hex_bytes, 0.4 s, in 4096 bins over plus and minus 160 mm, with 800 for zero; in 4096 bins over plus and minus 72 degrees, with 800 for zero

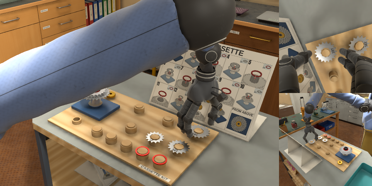R 208 632 909, 0 100 -1, -84 -1 -54, 85, tips 0 -54 177, 15 53 179, -15 53 178. Base. Camera 691, 0 49 87, 100 -1 0

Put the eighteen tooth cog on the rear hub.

8078038B480080080071F800800800800800800800800800800800800
